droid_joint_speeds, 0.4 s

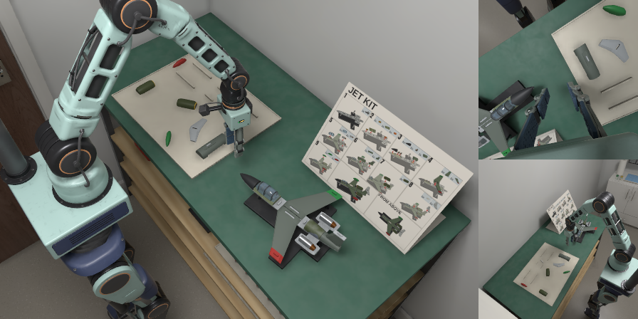R joints 3 31 -6 115 5 34 0, 462 -66 118, 0 -1 -100, 22 97 -1, 46. Torso joints 456. Base. Camera -74 -754 1203, 38 47 -80, 78 -62 0

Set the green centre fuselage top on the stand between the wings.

[-0.38, 0.17, 0.16, 0.07, -0.12, -0.25, 0.04, 0.67, 0.000, 0.000, 0.000, 0.000]
